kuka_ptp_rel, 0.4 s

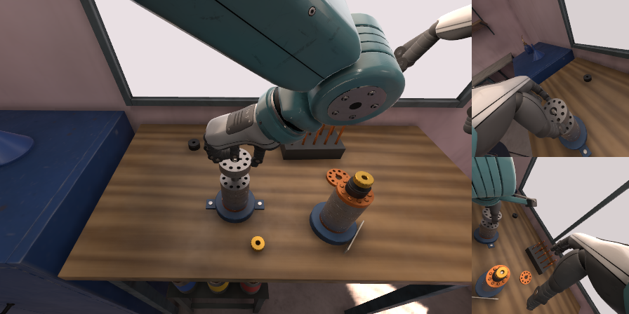R joints 108 63 -50 122 95 -97 35, 437 -245 1124, 0 0 -100, 91 42 0, 96, tips 15 -12 123, 21 106 124, 4 106 125. L joints 152 -13 -119 96 123 -91 173, 436 8 1005, 24 -3 -97, -10 -99 0, 34, tips 15 -13 124, 15 -79 125, 7 -45 63. Torso joints 213. Base. Head 1 46. Camera 189 1 1267, 69 1 -72, 2 -100 0

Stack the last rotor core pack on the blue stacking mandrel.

L: PTP_REL {A1 1.21, A2 -3.46, A3 -4.38, A4 1.22, A5 2.28, A6 6.12, A7 0.12}
L: GRIP(19.2)
